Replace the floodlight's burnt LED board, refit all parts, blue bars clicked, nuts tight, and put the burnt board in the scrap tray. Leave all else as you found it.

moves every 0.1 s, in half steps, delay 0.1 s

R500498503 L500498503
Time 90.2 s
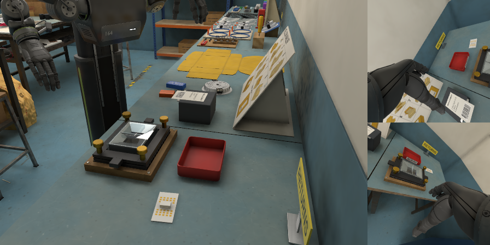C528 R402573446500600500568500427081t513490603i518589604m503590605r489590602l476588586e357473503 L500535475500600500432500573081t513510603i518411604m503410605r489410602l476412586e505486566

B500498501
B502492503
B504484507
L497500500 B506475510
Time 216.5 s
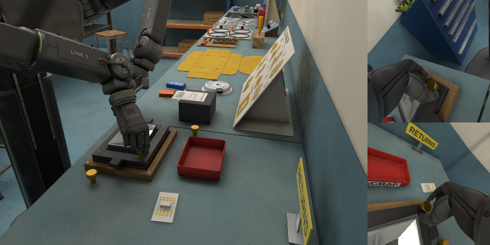C528 R470601400500600502543502410021t513516604i513562605m506536562r492534556l482533550e405523381 L452601450500600500575500566021t513484604i512437605m505464562r492466555l482467550e479503514

R498494501497564500500 L500498503500562500500
hold
hold
hold
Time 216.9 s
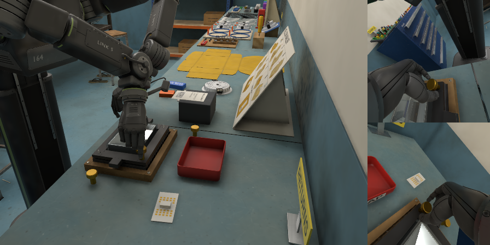C528 R470601400500600500500500400021t512516604i513562605m506536562r492534556l482533550e414516392 L453600450500600500596500528021t513484604i512437605m505464562r492466555l482467550e481511511

hold
hold
hold
R498498501500496500500t500504500i499496500e502492506 L498498501500496500500t499497500i500504500
R497498500500492500500t500505500i499495500e501488507 L498498501500492500500t499496500i500505500e505508509
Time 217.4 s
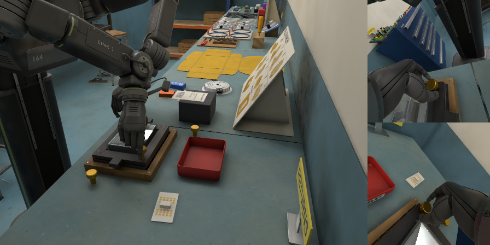C528 R470601400500600500499500400020t512516604i513562605m506536562r492534556l482533550e414516392 L453600450500600500596500527021t513484604i512437605m505464562r492466555l482467550e481511511

Ri500494500e502488506 Le505508509
Rt500504500i500494500 Lt500496500i500505500
R498498501500496500500t500504500i500494500 L497500500500496500500i500505500
R497500500500488500500t501500500i500498500e499490506 L497500500500488500500t500497500i500505500e505506509
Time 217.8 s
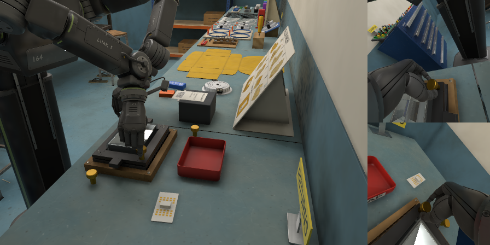C528 R470600400500600500503500400013t512521605i512556606m506536562r492534556l482533550e414514393 L453600450500600500595500530014t512479604i512443605m505464562r492466555l482467550e482512512

R497500500500460500500t500505499i501493498m500500499r500500499 L497500500500460500500t500501500i500501500
R498500501500426500500t501512497i502487496m500500497r500500497l500500498 L498498501500426500500t501494499i501505499m500500499
R497500503500394500500t501515496i503485495l501500498e435508432 L498498501500394500500t501488497i502510497m500500497r500500498l500500498
R497498503502378499500m500500497e412538407 L496498501500378500500t502484496i502514496l501500498
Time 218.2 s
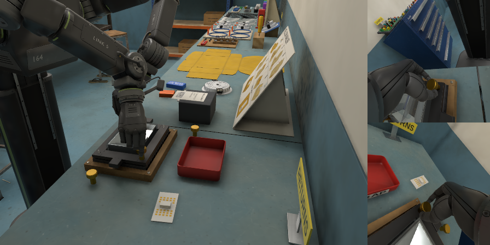C528 R470601400500600500521500402012t513521604i513555605m506537561r492534555l482533549e412512392 L453601450500600500588500548013t512480604i513444605m505464562r492466555l482467550e482510515

R496498501500398497500t501516496i503484495m500500497r500500498l501501498e418552414 L496498501500398500500m500500497r500500497
R496496501500430497500t500514496r500500498l500500498e437542440 L496496501498428501500t505484496m500500497l501500498
R497498503499456498500m500500497r500500498l500500498e459532464 L498496501499456498500r500500498e487480490
R498498501500466500500 L497498503499466498500m500500497r500500498l500500498
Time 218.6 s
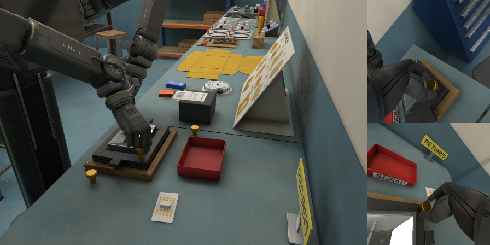C528 R470601400500600500573500431011t513523604i514555606m506537557r492534552l483534547e399517379 L453601449500600500546500589012t509479604i513447605m506463558r492466552l483467548e478500515

R498498501502470499500m500500497r500500498l500500498e471522477 L498498504502470499500t507484496r500500498l500500498
R497498500502470499500e472524479 L497498503502470499500
R497498500502472499500 L497498503502470499500t506483495m500500498r500500498l500499498e504506505
R497498500500470500500t502514496m500501499r500501498l500501499 L494498502500470500500
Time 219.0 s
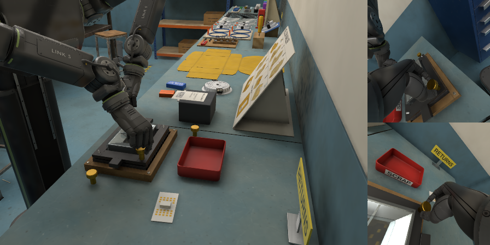C528 R470601400500600500584500446011t512523604i514555606m506537554r492534550l482533545e394521375 L453600450500600500528500596012t511479604i513446605m506463555r492466550l482467545e477499515

R498498501499470498500 L494498502500470500500t505484496m500499498r500499498
R497498503500454500500e476512486 L494498499500454500500
R497500503501420502500 L493498498498420501500e521542503
R494500502501394502500e470490489 L493498498500396500500e535578507
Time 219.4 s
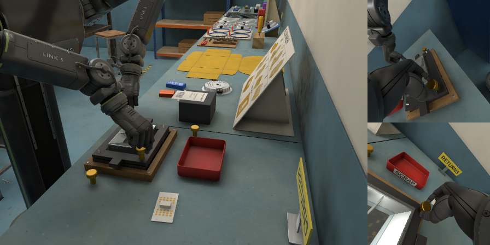C528 R470601400499600500595501468011t513523604i514555606m506538553r492535548l482534544e389522372 L453601450500600500504500600012t511479604i513446605m506463553r492466548l482466544e479502517

R496498501502392499500r499501499l500501499 L494498502500394500500e534592497
R497498500500404497500e493496498 L494500502500404500500
R499498498500414497500 L493498501500412500500t508483495r500499499l500499499
R499498498500410497500 L492498499500408500500e484522425
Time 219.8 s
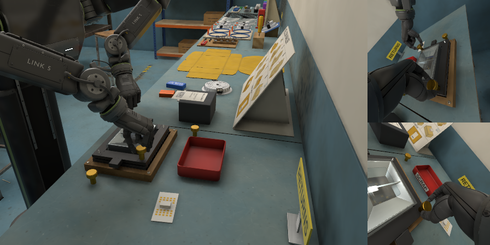C528 R470601400498600499598502521011t513524604i513556606m506538553r491536547l482535543e387519371 L453600450500600500453500588012t510479604i513446605m506463553r492466548l482466544e483512517

R497498500502398499500 L493498498500398500500e461486397
R497498500502384499500 L493500498500386500500e433456373
R496498501502370499500 L493498495502372499500e415444367
R496498501503368497500 L495498494502370499500e422462388
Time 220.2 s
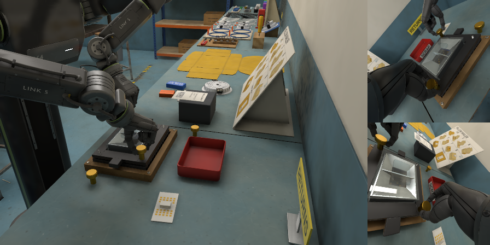C528 R470601400499600498566502575011t514523604i514556606m506538553r491536547l482535543e389535371 L453601451499600500409499541011t511477604i512445605m506462553r492465547l482465543e475509497

R496498501504378499500 L495498494502380499500e434480414
R496498501503406500500 L495498494499406498500e453490443
R497498500500442500500 L496498495499444498500e470494467
hold
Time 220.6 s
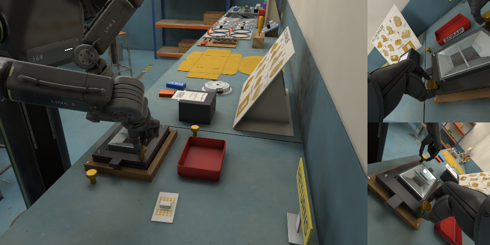C528 R470601400500600501511499599011t513524604i513556606m506538553r491536547l482535543e398540376 L453600451500600500402500483011t511477604i512445605m506462553r492465547l482465543e467507487

hold
hold
hold
R497498500500500500500 L497500500500500500500
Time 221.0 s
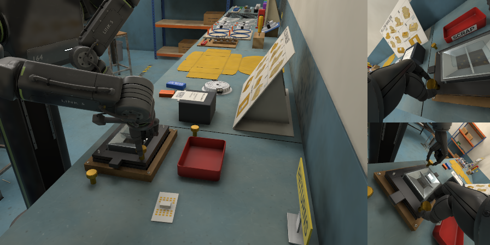C528 R470600400500600500500500600011t513524604i513556606m506538553r491536547l482535543e401540378 L453600451500600500404500472011t512477604i512445605m506462553r492465547l482465543e465506485

hold
hold
hold
R498498501500500500500 L498498501500500500500
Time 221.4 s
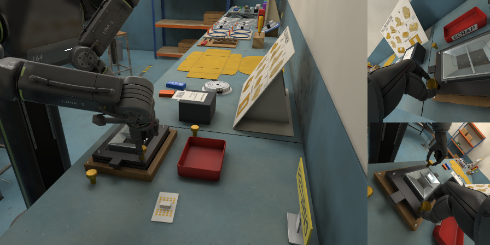C528 R470600400500600501499499600011t513524604i513556606m506538553r491536547l482535543e401540378 L453600451501600500404501472011t513477604i512445605m506462553r492465547l482465543e465506485

hold
hold
hold
hold
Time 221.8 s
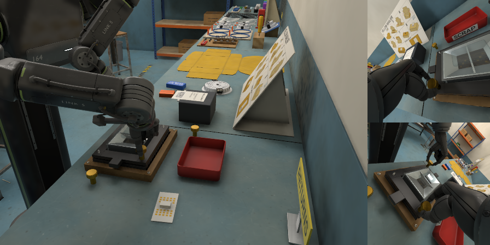C528 R470600400500600501499499600011t513524604i513556606m506538553r491536547l482535543e401540378 L453600451501600501404501472011t515478604i513445605m506463553r492465547l482465543e465506485

R497498500497508500500t501507498i501490497 L498500494498508501500t501492498i501508498
R497498500497520500500t500501500i500499500 L498500491500518503500t500499500i500501500e509506508
R496498498496548501500t500499500i500501500 L498500491500548503500t500501500i500499500e521506522
R497500500498580501500t500499500i500501500 L498500491500578503500t501501500i500499500
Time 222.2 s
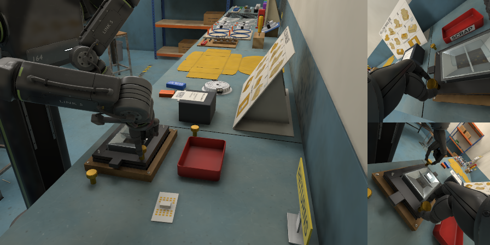C528 R470600400500600500505500600012t513523604i513557606m506538553r491536547l482535543e400540377 L453600451501600501403501477013t514478604i512444606m506462553r492465547l482465543e465506486

R497500500498610501500t500498500i500502500e426470458 L499500496498610501500t501502500i500499500
R498498501500628500500t500497500i500501500 L497498500498626501500t500503500i500498500e543488573
R498496501500626497500t500494500i500505499m500499503r500499502l500500501 L495498504498624501500t499506500i500494500m500501503r500500501l500501502e557508593
R499496506502614496500m500500505r500498505l501498504 L495498504498612501500t499504500m500500505r500501505l500501505e567530608
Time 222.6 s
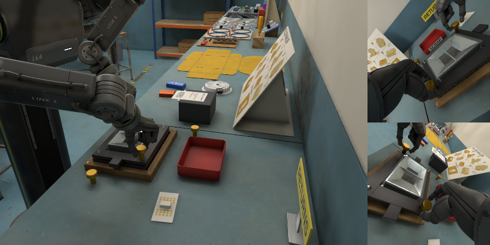C528 R470601399498600498561502579016t513520604i513561606m506538553r491536547l482535543e390536371 L453600449500600501407499537017t514481604i512441606m506463553r492465547l482465543e470504492

R501496507502602496500m500500505r500500504l500499503 L498498504497602500500t499502500i501497499m500500505l500501504e556528604
R498496507503592497500i499500499m499500505r500500502l501498504e510420515 L500498503497594500500m500500505e548530601
R495496507503584500500i499498500m499499504r500500502l500499503e504464507 L500498503499588498500t499500500m500500504r500500502l500500501e537524591
R495496507503582500500m500499503l501499503e491524492 L500500503500584500500m500500503l500500501
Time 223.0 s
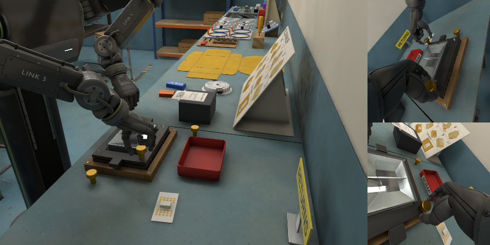C528 R470601400499600499597501526021t513516604i512564605m505537560r491534552l482533548e386520371 L453600450500600500449500586021t513484604i513437605m506463560r492466552l482467547e481509513

R500498503500594500500m500500502e497554490 L500500500500594500500m500500502r500500502l500500501
R502496499499614498500r500500502 L499500498498612501500l500500501
R503496497499614496500l500500501 L500498500498610501500r500500502l500500501
R503494500498588494500r500500502e540518516 L501496504498586501500l501501502
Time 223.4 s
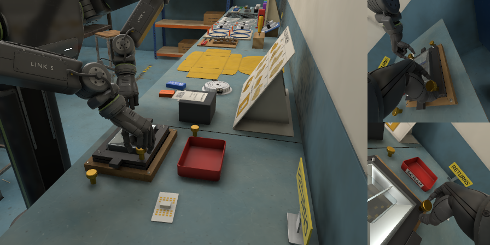C528 R469601400498600501597502476021t513516604i512563605m505536562r491534554l482533549e386527370 L452601449500600501497499600022t513484604i513437605m506463562r492466554l482467548e482507519

R501496502497558497500 L501496504500558500500
R498498501499540498500 L500498503500538500500
R498498501500534500500e528490515 L497498500500532500500
R498500501500532500500 L499498498498530501500
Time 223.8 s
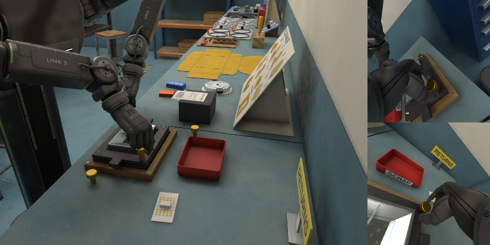C528 R470600400500600500582500443021t513516604i512563605m505537562r491534555l482533550e391529372 L453600450501600500532500595022t513484604i513437605m506463562r492466555l482468550e478500517

R498500501498532501500 L498500501501532502500e496498485
R498500501498532501500 L500500503500532500500
R498498501500532500500e527494517 L501500504502532499500
R500498503500550500500e544474531 L500500503502552499500
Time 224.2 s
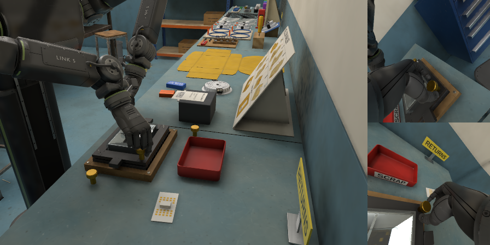C528 R470601400500600500570500429021t513516604i512563605m505537562r491534555l482533550e396528374 L452600449500600500549500587022t513484604i513437605m506463562r492466555l482468550e477499515

R500500503501586502500e578450562 L498500501502586499500
R498500501500610503500e595440585 L498500501500610500500e518550477
R500498500498612501500e592438595 L500500503500612500500e520562478
R500496503497588500500e571456582 L501500504500586500500
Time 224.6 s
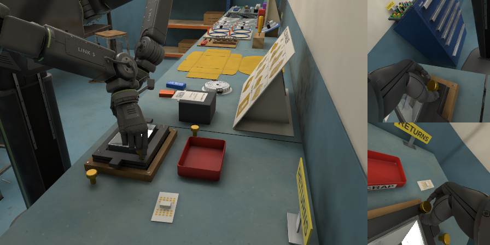C528 R470601400500600501530501405021t513516604i512563605m505537562r491534555l482533550e406522382 L452600449500600500584500555022t513484604i513437605m506463562r492466555l482468550e479503513

R498494501497552500500 L500498503500550500500e512540490
hold
hold
hold
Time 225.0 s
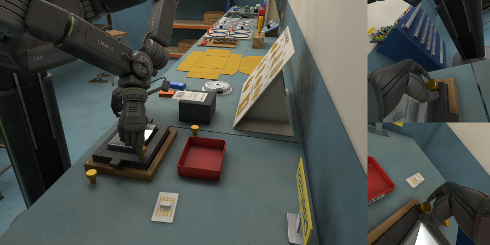C528 R470600400500600500499500400021t513516604i512563605m505537562r491534555l482533550e414516392 L453600450500600500596500527022t513484604i513437605m506463562r492466555l482468550e481510511

R498500501500500500500
L498500501500500500500
Rt500502500i500497500 Lt500498500i500501500
R498498501500496500500t500504500i500495500e502494506 L498498501500496500500t500495500i500503500
R498498501500492500500i500495500e501488507 L498498501500494500500e504508507
Rt500504500i500494500 L498498501500494500500t500496500i500503500
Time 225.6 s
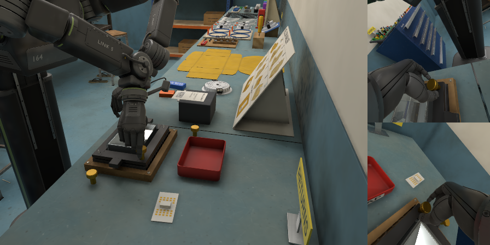C528 R470601400500600500500500400018t513518604i512561605m505537562r491534555l482533550e414516392 L453600450500600500596500528019t513482604i513438605m506463562r492466555l482468550e481511511

Rt500503500i500494500 L498498501500496500500t500496500i500503500
R498498501500496500500t500503500i501494500e501492504 L498498501500494500500t500501500
R497498500500488500500t500499500i500498499e501488504 L498500501500488500500t500502500i499503501e505506512
R497498500500460500500t500505499i501493498m500500499 L498500501500460500500
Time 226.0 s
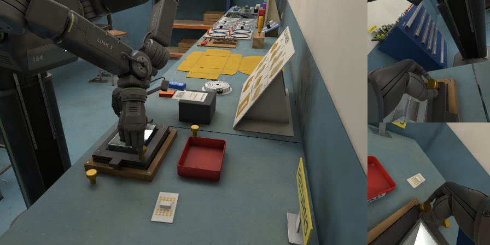C528 R470600400500600500503500400013t513521604i512556606m505537562r491534555l482533550e414514393 L453600450500600500595500531015t513479605i513442605m506463562r492466555l482468550e481511512

R498500501500426500500t501512497i502488496m500500497r500500498l501500498 L497500503500428500500i500504500
R497500503500394500500t501515496i503485495e435508432 L497498503500394500500i501507500
R497498503502378499500t501515496i502486496m500500497r500500498e411538405 L497498500500378500500t500499500i500503500
R496498501502398499500m500500497r500500498l501500498e413550411 L499496498500398500500t500494499i500506498l500499499
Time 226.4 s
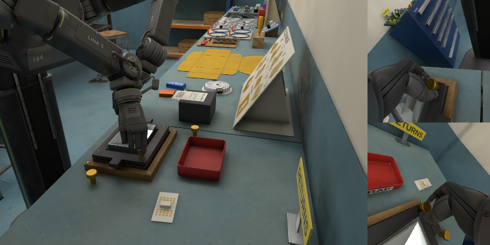C528 R470601400499600500537500407011t513521604i513554605m505537560r491534554l482533549e410511389 L453601450500600500579500561015t513481604i513445606m506463562r492466555l482468550e481507516

R497496500500428497500i502484495r500500498e436544439 L499496498497428500500t501488498i501510496m500500498r500500498l500500498
R498498501499454498500m500500497r500500498l500500498e458532462 L501498502497454500500t502483496i502514495m500500497e489480496
R498498501499466498500 L501498504499466498500t503483496r500500498l501500498e497494500
R497498503500470500500t498513496m500500498r500500498l500500498e471522477 L501498504502470499500t503482496m500500497r500500498l501500498
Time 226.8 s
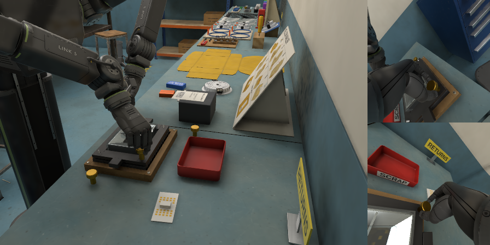C528 R470601400500600500578500438011t514522604i513555605m505537556r492534551l483533546e397519376 L453600449499600499538501592013t511481604i513448605m506463560r492466554l482468548e477499515

R497498503502470499500m500500498r500500498 L500498503502470499500i502513496r500500498
R498498501502470499500e475520482 L498498501500470500500t503484496m500500497r500500498l500500498
R498498501500470500500m500501498r500501498l500501499 L498498501500468500500i503515495r499500498l500500498
R498498501500468500500 L497498503500468500500
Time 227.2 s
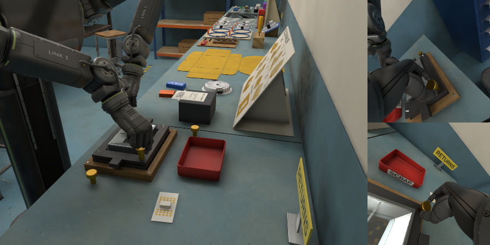C528 R470601400500600500587500451011t513522604i513555605m505537554r492534549l482533545e393521374 L453600450500600500524500597012t512479605i513447605m506463557r492466552l483467546e477499516

R496498501500444500500e467512483 L497498500500442500500m500500498r500500498l500499498
R496500501501408502500 L497498500500408500500e527558511
R494498502501390502500t500513497r500501499l500501499e471484490 L497498503500392500500
R496498501502396499500 L497500505500396500500t505483496i501512496m500499498r500499498l500499499
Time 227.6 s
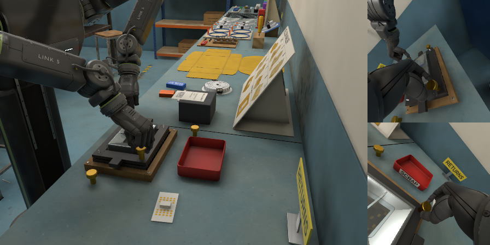C528 R470601400498600500599502488011t512523604i513556606m505538553r492535548l482534544e387521371 L453600449500600500484500599013t510481605i514449605m506463555r492466549l482466544e481506517

R499498498500410497500 L495500504500408500500
R499498498500414497500 L494498502500410500500e495532441
R499498498499406498500 L496498501500404500500e483522423
R499498498502394499500 L494500499502394499500e466504403
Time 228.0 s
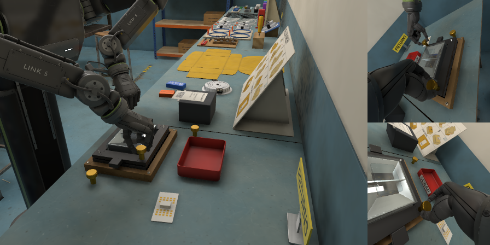C528 R470601400499600499594502535011t513523604i513556606m505538553r492536547l482535543e386521371 L453600450499600500440500580012t511479604i514446606m506462553r492465548l482466543e481511512

R496498498503380500500 L496500498502382499500t506486496i501515495r499499499l500499500e440474384
R497498500506368501500 L496500498502370499500e425464382
R496498501506370501500 L496498498500372500500e428470401
R496498501504384499500 L496498498499384498500e440482425
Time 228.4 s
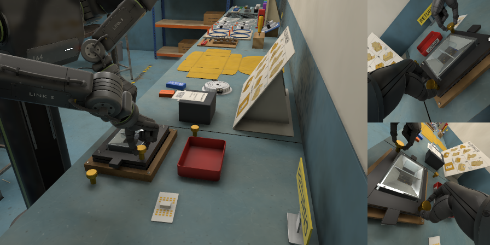C528 R470600400500600498544502590011t514524604i513557606m505538553r492536547l482535543e393537373 L453600450499600500402499517012t513478604i513446606m506462553r491464547l482465543e471508492

R496498501503418500500 L495498497499418498500e456488451
R496498501501454502500 L495500497500454500500
L495500497500482500500
hold
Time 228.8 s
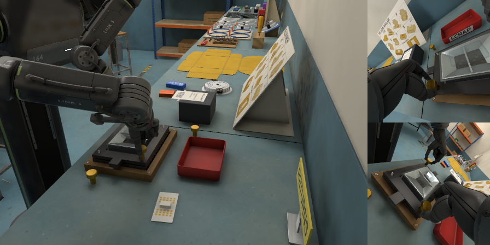C528 R470600400500600500502500600011t513524604i512557606m505538553r492536547l482535543e400539377 L453600450500600500403500474012t513478604i512445606m506462553r491464547l482465543e465506486

hold
R497498500500500500500 L497498500500500500500
hold
Rt502510497 Lt502487496
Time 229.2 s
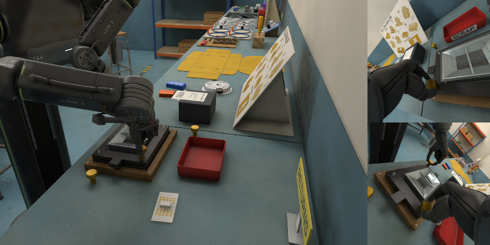C528 R470600400500600500500500600011t512524604i512557606m505538553r492536547l482535543e401540378 L453600450500600501404500472012t514478604i512445606m506462553r491464547l482465543e465506485

hold
hold
L498498501500500500500
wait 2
Lt501487496i503517494
R496498501498504501500t501506498i502489497 L497500500500502500500t500492498i501510497
R496498501498510501500t500501500i500498500 L497500497498510501500t500498500i500502500
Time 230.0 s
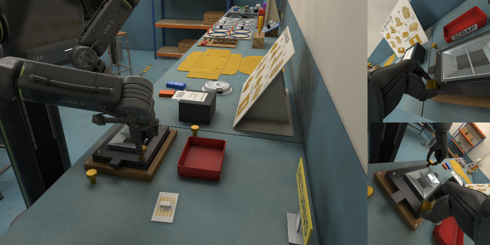C528 R470600400500600500500500600011t513524604i513557606m505538553r492536547l482535543e401540378 L453600451500600501404501472012t514478604i513446605m506462553r491464547l482465543e465506485

R497498500500526500500t500499500i500501500 L496500495498526501500t500501500i500499500e513506513
R497498500500554500500t500499500i500501500 L496500495498556501500i500499500
R497498500500586500500t500498500i500502500e441484463 L497500497498586501500t500502500i500499500
R498498501500614500500t500497500i500502500 L497498500498614501500t500503500i500499500e532486557
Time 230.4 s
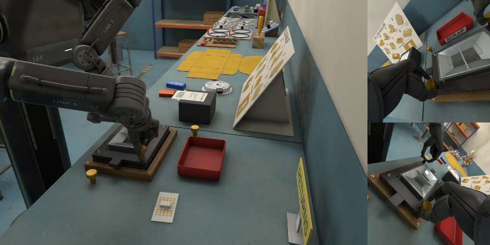C528 R470601400500600499518500598013t512523604i512560606m505538553r492536547l482535543e398539376 L453601450500600501400500491015t514479604i512442606m506462553r491464547l482465543e466506487

R497498503500626500500t500495500i500504499m500499503r500500501l500500501e429448465 L497498503498624501500t500506500i500494499m500501503r500500501l500501502e548494580
R499498506502622499500t500495500m500500505r500497503l500499503 L497498505500620500500t499504500m500500505r500501503e566522601
R501496507503612497500m500500505r500499505l501498503 L499498506499610498500i500496500r501503504l501502505e566530607
R499496506503600497500i501500500m500500505r500499503l501499504e503406513 L501498504497600500500m499500505r500501505l500501503e555528603
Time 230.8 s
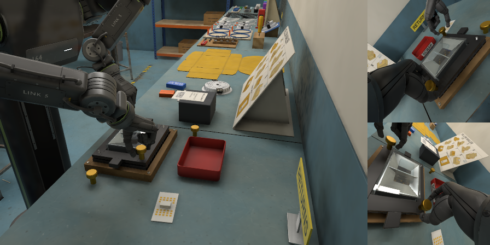C528 R470601399499600498577502564020t512518604i512564605m505537556r492534550l482534545e387532370 L452600449499600501417499556022t513484604i512437605m506462557r491465549l481466545e473505498

R495496507504590499500i500499500m500500504r500500502l500500503e510430515 L503500503497590500500m499501504l500500503
R495496507503584500500m500499504r500500502e500482503 L500498503497584500500m500501504r500500502l500500501
R497498505502584499500e494532492 L500498503500584500500m500500502r500500502l500500501
R500498500499600498500r500500502l500500501 L500498500500598500500l501500501
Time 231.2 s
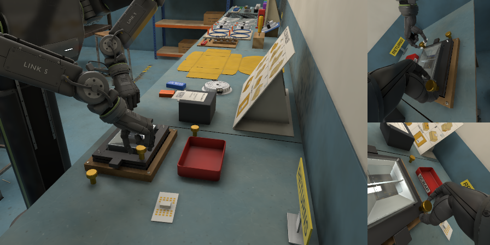C528 R469601400498600500599502511021t512517604i513563605m505536562r492534553l482533548e386522371 L452600450500600500462500593023t513485604i512436606m505463562r492466553l481467548e480507515

R503496497500616497500r500500502 L500498500500614500500m500500501r500500502
R504494499499604496500 L500498503498602501500
R503496500499578496500l501500501 L501498504498576501500l500500501
R501498502499554498500 L500498503498550501500
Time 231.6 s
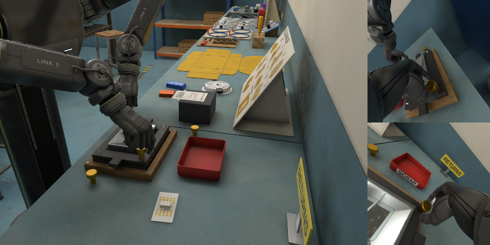C528 R470601400499600501591501459020t512517604i513563605m505536562r492534555l482533549e388527371 L452600450501600500514500599023t513485604i512436606m505463562r492466555l482466549e479502518

R498498501500542500500 L500498500500540500500l500501501
R498498501498538501500e533492517 L499498498498536501500
R498498501498536501500 L500498500500536500500e496496485
R498500501498536501500 L500500503500536500500
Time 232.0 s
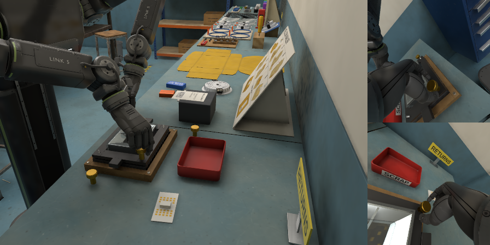C528 R470600400500600500578500438020t512517604i513563605m505536562r492534555l482533550e393529373 L453600449500600499538501592023t513485604i512436606m505463562r492466555l482467550e477499516

R500500503500542500500e538494523 L499502506503544500500
R498500501500572500500e564468546 L500500503502572499500e512530493
R498500501500602500500e588442575 L498500501502602499500
R498498501498612501500e596440590 L500498503500612500500e519556479
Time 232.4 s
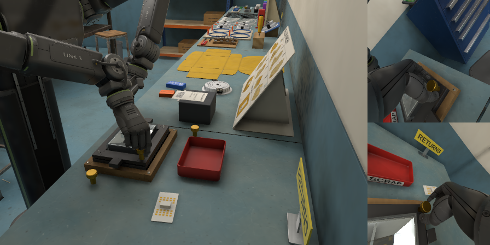C528 R470601400500600501548501412020t512517604i513563605m505536562r492534555l482533550e403524380 L452600449500600500571500570022t513485604i512436606m505463562r492466555l482467550e478502514

R500496503498600501500e580448587 L501500504500598500500e519560482
R500494503497566500500 L500498503500564500500
hold
R497496500
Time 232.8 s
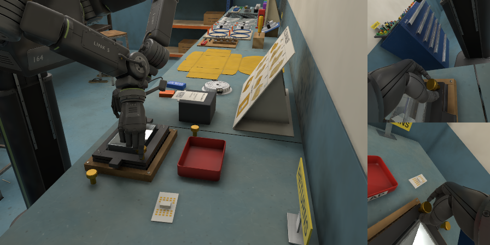C528 R470600400500600500505500400020t512517604i513563605m505536562r492534555l482533550e413517391 L453600450500600500595500532022t513485604i512436606m505463562r492466555l482467550e481510512

R497498500500502500500
hold
hold
hold
R498498501500496500500t500502500i500497500e504492507 L498498501500496500500t500497500i500505499e505508506
